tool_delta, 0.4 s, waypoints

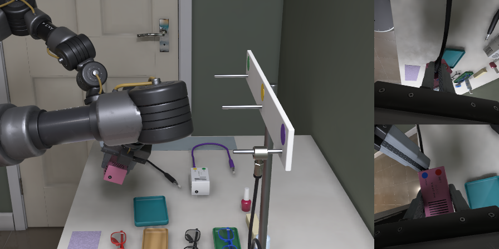R -181 613 1194, -38 81 45, 92 37 11, 50. L -206 603 1257, 24 88 -42, 97 -21 13, 11. Camera 730, 0 38 92, 100 0 0

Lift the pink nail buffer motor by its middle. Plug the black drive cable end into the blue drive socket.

R504499501500501500490 L501501499499498501490
